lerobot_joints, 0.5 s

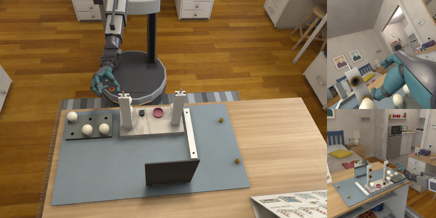R joints 3 75 96 9 20 56, 816 -22 224, 87 45 -18, 48 -78 39, 71, tips 15 5 122, 24 91 123, 7 90 123, -8 32 78, -18 32 70. Torso joints 638. Base. Camera 1414 148 973, -56 6 -83, 4 100 5
{"j1.pos": 3.4, "j2.pos": 74.9, "j3.pos": 96.3, "j4.pos": 8.7, "j5.pos": 19.7, "j6.pos": 56.4, "grip.pos": 76, "thumb_x.pos": 14.7, "thumb_y.pos": 4.6, "thumb_z.pos": 121.9, "index_x.pos": 23.7, "index_y.pos": 90.8, "index_z.pos": 122.6, "middle_x.pos": 6.8, "middle_y.pos": 90.3, "middle_z.pos": 123.1, "ring_x.pos": -8.4, "ring_y.pos": 31.5, "ring_z.pos": 78.0, "little_x.pos": -18.4, "little_y.pos": 32.0, "little_z.pos": 70.2, "t1.pos": 637.7, "forward.pos": 0.0, "left.pos": 0.0, "turn_left.pos": 0.0}

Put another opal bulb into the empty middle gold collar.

{"j1.pos": 9.1, "j2.pos": 77.3, "j3.pos": 139.1, "j4.pos": -49.8, "j5.pos": 25.2, "j6.pos": 75.1, "grip.pos": 76, "thumb_x.pos": 14.7, "thumb_y.pos": 4.4, "thumb_z.pos": 121.9, "index_x.pos": 23.7, "index_y.pos": 90.8, "index_z.pos": 122.8, "middle_x.pos": 6.8, "middle_y.pos": 90.5, "middle_z.pos": 123.1, "ring_x.pos": -8.2, "ring_y.pos": 31.0, "ring_z.pos": 77.9, "little_x.pos": -17.9, "little_y.pos": 32.4, "little_z.pos": 70.0, "t1.pos": 637.7, "forward.pos": 0.0, "left.pos": -0.1, "turn_left.pos": 0.0}
